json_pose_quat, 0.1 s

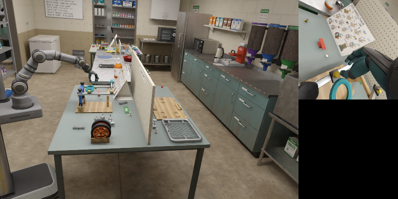R 619 1 213, 0 -1 -100, 99 10 0, 28, tips 12 19 104, 18 59 105, 3 60 105. Base. Camera -28 -1747 831, 54 75 -38, 82 -56 8
{"arm": {"position": [0.619, 0.001, 0.213], "rotation": [0.003, 0.670, 0.742, -0.002], "gripper": 0.028, "thumb": [0.012, 0.019, 0.104], "index": [0.018, 0.059, 0.105], "middle": [0.003, 0.060, 0.105]}, "base": [0.000, 0.000, 0.000]}

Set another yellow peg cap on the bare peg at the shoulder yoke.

{"arm": {"position": [0.618, 0.001, 0.208]}}
